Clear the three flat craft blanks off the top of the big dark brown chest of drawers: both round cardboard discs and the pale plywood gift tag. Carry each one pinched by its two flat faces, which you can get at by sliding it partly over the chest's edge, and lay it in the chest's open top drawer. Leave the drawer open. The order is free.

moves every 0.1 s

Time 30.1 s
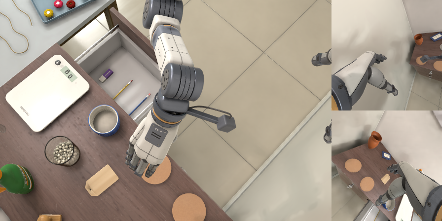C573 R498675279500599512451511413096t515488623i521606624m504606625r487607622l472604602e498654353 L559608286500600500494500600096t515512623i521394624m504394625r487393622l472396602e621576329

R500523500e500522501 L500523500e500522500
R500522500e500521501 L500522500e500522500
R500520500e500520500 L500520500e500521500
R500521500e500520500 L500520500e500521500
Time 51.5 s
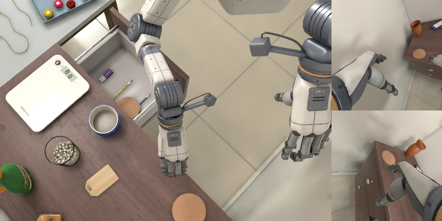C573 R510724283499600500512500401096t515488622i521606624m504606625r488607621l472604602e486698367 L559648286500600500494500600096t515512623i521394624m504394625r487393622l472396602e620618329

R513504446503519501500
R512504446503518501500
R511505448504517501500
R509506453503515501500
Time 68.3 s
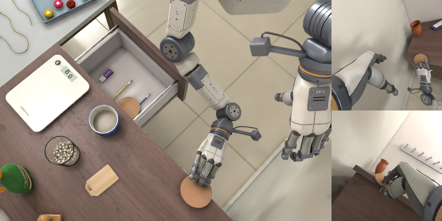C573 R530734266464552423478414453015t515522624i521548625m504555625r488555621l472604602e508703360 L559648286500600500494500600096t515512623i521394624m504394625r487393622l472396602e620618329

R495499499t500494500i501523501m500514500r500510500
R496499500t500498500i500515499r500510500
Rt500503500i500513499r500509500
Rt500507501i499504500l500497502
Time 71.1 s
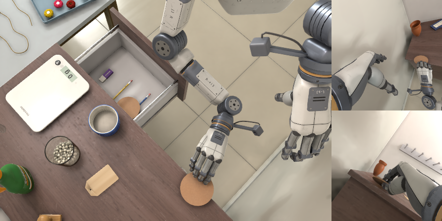C573 R529726268465556425476417449000t516539623i522554626m504553624r488550621l472550609e502703363 L559648286500600500494500600096t515512623i521394624m504394625r487393622l472396602e620618329

R502474513512498495500
R500477514514497494500t501510496i499489495
R499482514515496494500
R498485513515495494500
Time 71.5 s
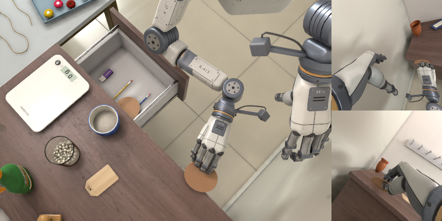C573 R529716274473573437472431433000t516539623i522554625m504553624r488550621l472550609e496702367 L559648286500600500494500600096t515512623i521394624m504394625r487393622l472396602e620618329

R497487512516494494500
R497489511516494494500e486493495
R497489511517495495500
R497489511517495496500
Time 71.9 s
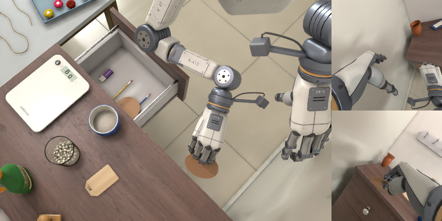C573 R528712280485588454473452416000t516539623i522554625m504553624r488550621l472550609e490700365 L559648286500600500494500600096t515512623i521394624m504394625r487393622l472396602e620618330

R497489511517494496500
R497490511517494496500
R497490511517494496500t500510497
R496491512517494496500
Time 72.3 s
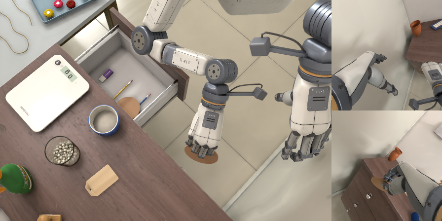C573 R528707286494597477479476405000t516539623i522554625m504553624r488550621l472550609e488697360 L559648286500600500494500600096t515512623i521394624m504394625r487393622l472396602e620618330

R492494515516493497500
R487497519514491498500
R482502525512488499500
R477506529510487500500
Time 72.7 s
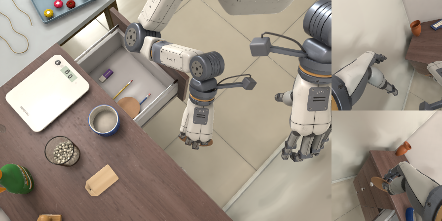C573 R522706295500600497492497400000t516539623i522554625m504553624r488550621l472550609e482694361 L559648286500600500494500600096t515512623i521394624m504394625r487393622l472396602e620618330

R472509533509485500500
R468512536508484501500
R468512537507483501500
R469512537507483501500t500509497i498489496r501496498
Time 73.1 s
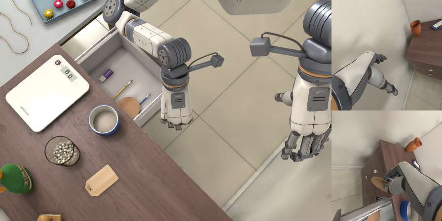C573 R509710310498600508515508402000t516539623i522554625m504553624r488550621l472550609e467687379 L559648286500600500494500600096t515512623i521394624m504394625r487393622l472396602e620618329

R469512536507483501500
R469512536507483502500
R467512536506483503500
R467513536506483503500
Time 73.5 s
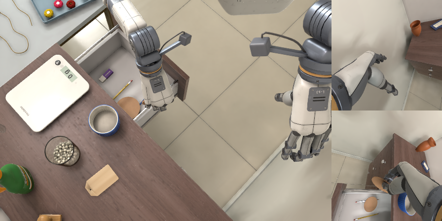C573 R494715326493599515539517409000t516539623i520554626m504553624r488549621l472550609e462679400 L559648286500600500494500600096t515512623i521394624m504394625r487393622l472396602e620618330

R467513536506484503500
R468514534505484503500
R473518529503485502500
R478522524500488500500
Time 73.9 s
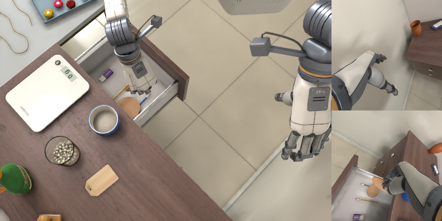C573 R481722341486597519558524422000t516539623i520554626m504553624r488549621l472550609e466676414 L559648286500600500494500600096t515512623i521394624m504394625r487393622l472396602e620618330

R485527515496491496500
R491532508492493493500
R496537501489495491500
R500540497488497489500
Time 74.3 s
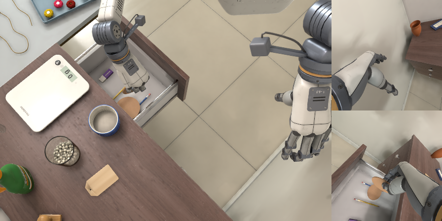C573 R477735345494600507567510426000t516539623i520554626m504553624r488549621l472550609e473680421 L559648286500600500494500600096t515512623i521394624m504394625r487393622l472396602e620618330

R501542494487498488500
R500542494487499488500
R500541495487499488500
R500540495487498489500
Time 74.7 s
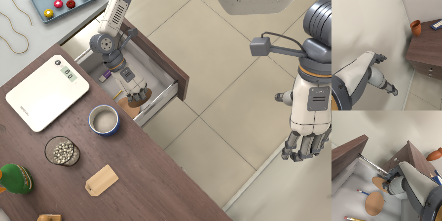C573 R478754343512599488567483428000t516539623i520554626m504553624r488549621l472550609e481690418 L559648286500600500494500600096t515512623i521394624m504394625r487393622l472396602e620618330

R500537496489498491500
R499533497491499492500i500488495m500499500r500498499
R499525498494499495500
R499518499496499497500
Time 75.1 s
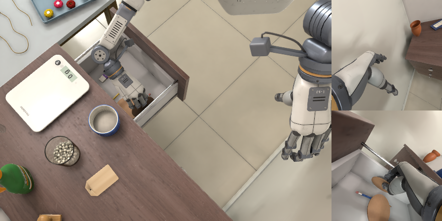C573 R479767340525593475565464433000t516539623i521554626m504553624r488549621l472550609e484697408 L559648286500600500494500600096t515512623i521394624m504394625r487393622l472396602e620618330

R499511500
R500506500
R500503500
hold
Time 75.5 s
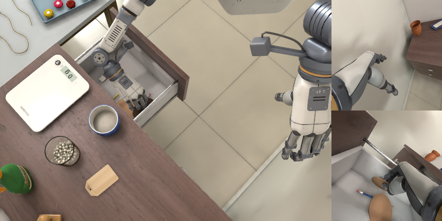C573 R480770340526593473565462434000t516538623i522553625m504553624r488549621l472550609e485698405 L559648286500600500494500600096t515512623i521394624m504394625r487393622l472396602e620618330

hold
R499503501t500505499i499494498r500499499
R498505502502501501500t500501500i500500501m500501500r500500501
R496507503503501502500t500498500i500502500m500502500r500502500l500502500
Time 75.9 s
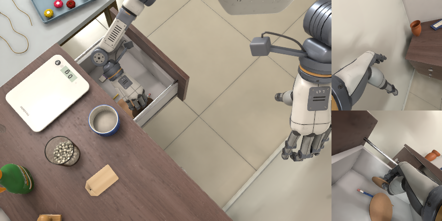C573 R479771341526593474565463433001t516537624i521554626m504553624r488550621l472550609e485698405 L559648286500600500494500600096t515512623i521394624m504394625r487393622l472396602e620618330

R495509505503500503500t500496499i500505499m500505500r500505500l500505500
R494512506504500504500t500489500i500514499m500512500r499517500l500512500
R492512506504500504500t499475500i500527499m500523501r500526501l500524500
R491511507504500504500t499468501i500531500m500527501r500528501l500533500
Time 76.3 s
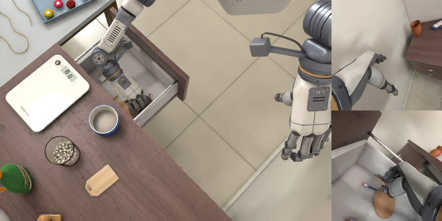C573 R476775343521595478567470432028t516525624i521569625m504567625r487566622l472564610e484698404 L559648286500600500494500600096t515512623i521394624m504394625r487393622l472396602e620618330

R491512508505500504500t500471501i500529500m500528501r501529500l500532497
R491511508505500504500m500522500r500521500l501519496
R491510508504500505500t500492500i500508500r500514499l501510496
R490507509503500504500
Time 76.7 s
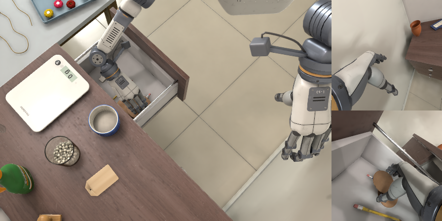C573 R472780347515598485568479430087t515496625i522598625m504597626r488597622l472596607e482698403 L559648286500600500494500600096t515512623i521394624m504394625r487393622l472396602e620618330

R491503509503500503500
R493495508503501503500
R497486506503501503500
R503476502502502502500
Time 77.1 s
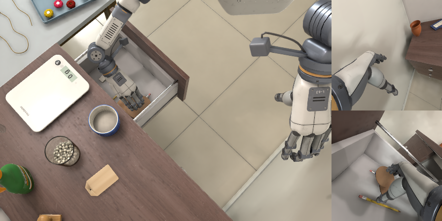C573 R469778351511599489569485429089t515495625i522598626m504598626r488599622l472599605e481696407 L559648286500600500494500600096t515512623i521394624m504394625r487393622l472396602e620618330

R509467498502503501500
R516459495502505501500
R520454493502506502500
R522452491502507502500
